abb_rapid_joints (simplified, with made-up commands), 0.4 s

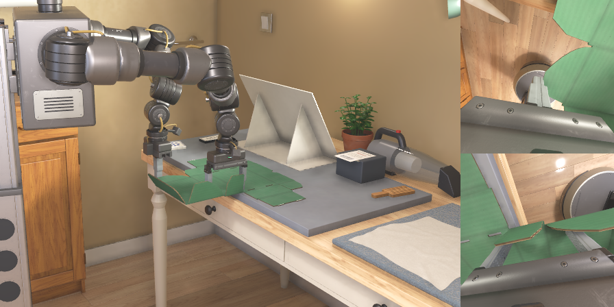R joints 85 -8 -124 67 -58 9 64, 529 -2 39, -1 -1 -100, -97 -26 1, 108. L joints 83 27 -125 121 -59 -24 14, 365 208 30, 0 0 -100, 27 -96 0, 0. Torso joints 775. Base. Camera -52 -1805 733, 30 91 -29, 95 -31 1
T_ROB_R: MoveAbsJ [85.1,-8.3,-123.5,66.6,-58.3,8.6,63.6], v10, fine, tool0;
T_ROB_R: g_MoveTo 108.0;
T_ROB_L: MoveAbsJ [82.9,27.0,-124.7,120.6,-59.0,-23.9,14.4], v10, fine, tool0;
T_ROB_L: g_MoveTo 0.0;
Set_torso [774.6];
Set_base [0.0,0.0,0.0];

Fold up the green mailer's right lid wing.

T_ROB_R: MoveAbsJ [83.8,-9.8,-124.8,62.0,-58.5,12.3,61.0], v50, fine, tool0;
T_ROB_R: g_MoveTo 109.7;
T_ROB_L: MoveAbsJ [86.0,26.3,-123.2,122.9,-61.0,-21.3,17.6], v60, fine, tool0;
